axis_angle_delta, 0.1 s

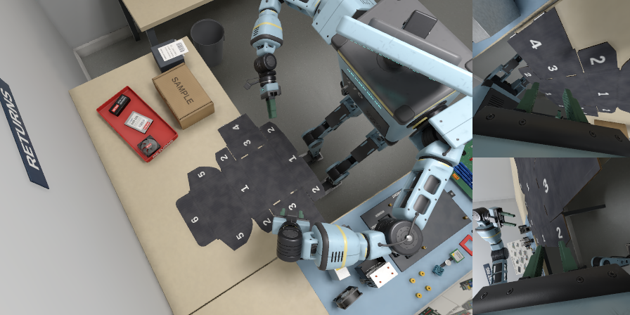R 364 -172 867, 31 85 -43, -6 -43 -90, 30. L 531 204 920, -46 -38 -80, 77 -63 -14, 48. Base. Camera 789 269 1958, -18 -31 -94, -87 50 0

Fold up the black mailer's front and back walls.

right position: -0.8 0.1 -0.7; rotation: 0.97 -0.18 -0.18 5.6
left position: 0.3 0.3 0.1; rotation: -0.16 0.57 0.81 5.0
base: 0.0 0.0 0.0
